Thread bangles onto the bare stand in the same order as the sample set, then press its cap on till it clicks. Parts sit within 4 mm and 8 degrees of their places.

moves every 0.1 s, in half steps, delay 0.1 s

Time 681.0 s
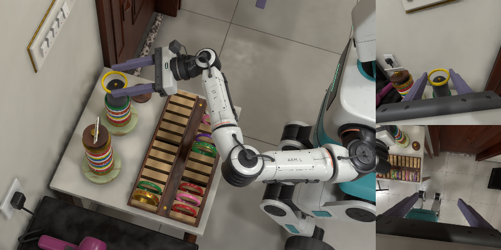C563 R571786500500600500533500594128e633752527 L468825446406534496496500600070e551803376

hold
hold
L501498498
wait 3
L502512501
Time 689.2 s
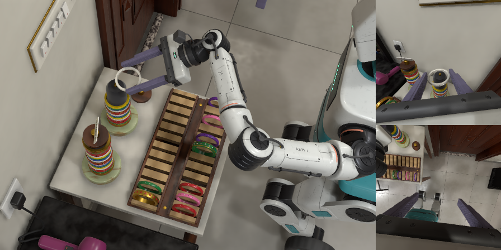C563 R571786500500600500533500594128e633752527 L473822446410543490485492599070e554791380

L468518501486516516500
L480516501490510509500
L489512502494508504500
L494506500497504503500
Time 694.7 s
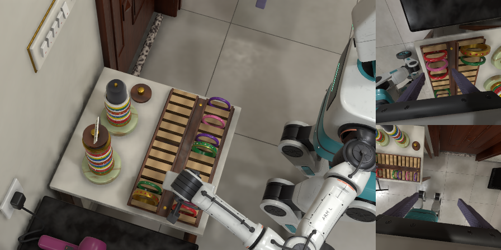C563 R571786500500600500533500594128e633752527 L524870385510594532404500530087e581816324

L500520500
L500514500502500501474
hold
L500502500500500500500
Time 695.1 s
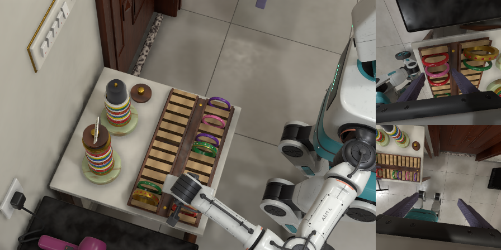C563 R571786500500600500533500594128e633752527 L524874385510594533404500530087e582817324

hold
hold
hold
hold
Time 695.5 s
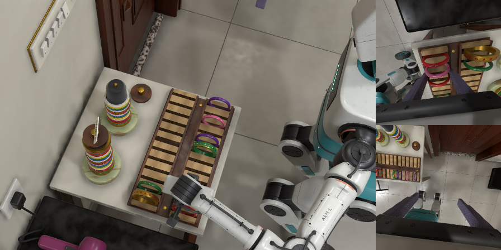C563 R571786500500600500533500594128e633752527 L524874385510594533404500530070e582817324

hold
L500480500
L497460501499502502500
L489446513493506508500
L479442524486512516500e470474525
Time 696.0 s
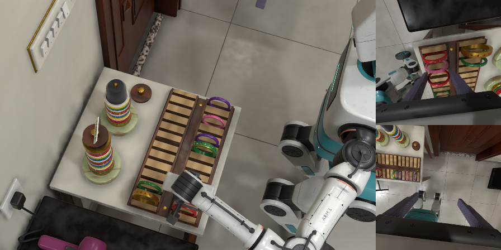C563 R571786500500600500533500594128e633752527 L523867386508595531405498531070e580816325

L466436537479520524500e460466534
L454432545473524533500e452468544
L447430553471526539500e449466554
L441430557470528542500
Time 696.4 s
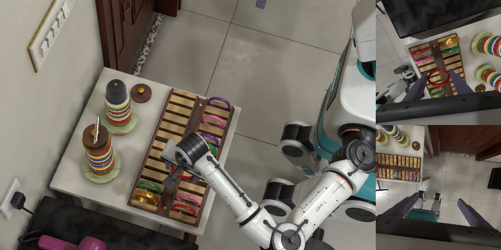C563 R571786500500600500533500594128e633752527 L514852395489599513414485549070e570808335

L435432562469530544500
L434434565469530544500
L431440569469530546500
L428444570469530546500
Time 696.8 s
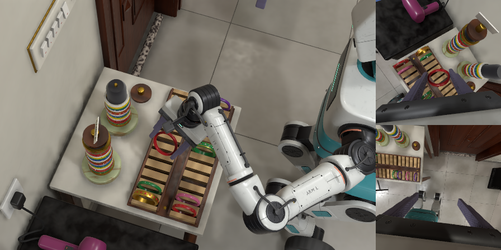C563 R571786500500600500533500594128e633752526 L500838409459591495435474571070e561800349

L427446574470530547500e478466560
L426452575470530547500
L427458580469530546500
L426466582467530544500
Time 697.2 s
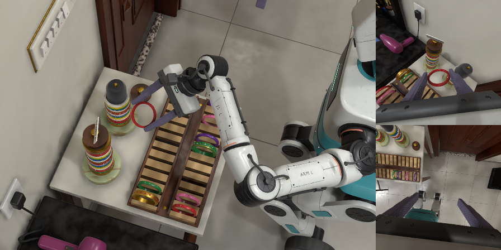C563 R571786500500600500533500594128e633752527 L484827426429570489462476589070e556794364

L429476579467530544500
L438486571468530542500
L454500558471526534500
L467512544477520523500
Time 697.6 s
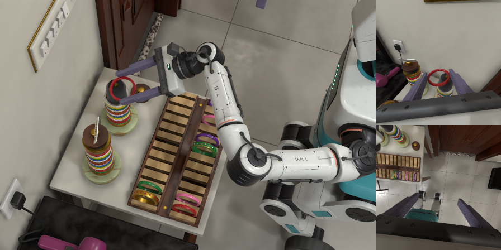C563 R571786500500600500533500594128e633752527 L471823442410543492487492599070e553795375

L480514527484514515500
L489510513490508511500
L495508507494504506500
hold
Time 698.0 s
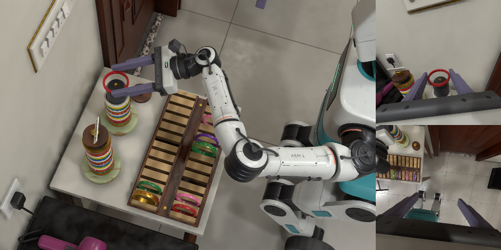C563 R571786500500600500533500594128e633752527 L468825446406534495494500600070e552797377

L500502500500502500500
hold
hold
hold
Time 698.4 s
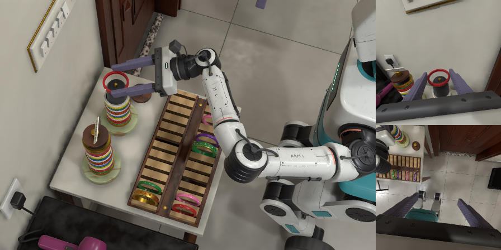C563 R571786500500600500533500594128e633752527 L468825446406534496495500600070e552797377

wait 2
L498514499
L498528499e498504506
L498546499
L499554502
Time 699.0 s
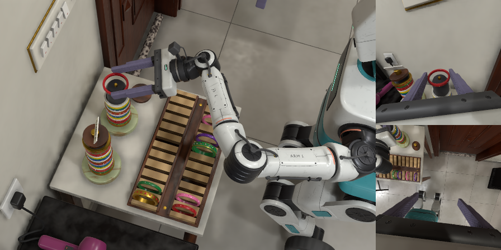C563 R571786500500600500533500594128e633752527 L467830446406534495495500600070e551799377

L500554500
L500546500
L500532500
L500518500500500500517
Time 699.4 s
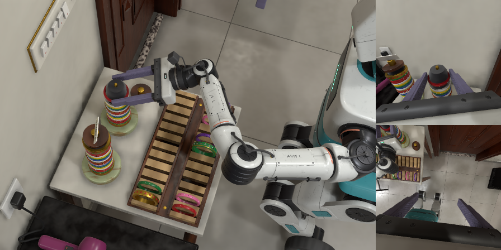C563 R571786500500600500533500594128e633752527 L467840446406534495495500600070e550804378

hold
L500504500
hold
hold
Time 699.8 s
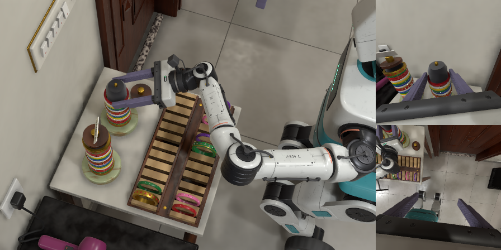C563 R571786500500600500533500594128e633752527 L467842446406534495495500600070e550804378

L500502500
hold
hold
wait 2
L519498500501500496500
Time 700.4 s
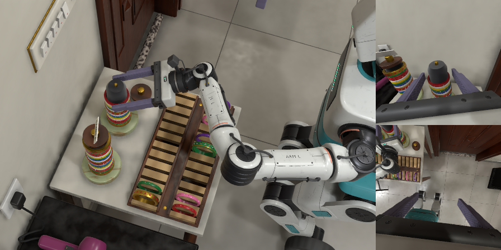C563 R571786500500600500533500594128e633752527 L467842446406534495495500600087e550804378

L536496500505498493500
L549496494508496490500
L556500486512494483500
L559504472516488478500
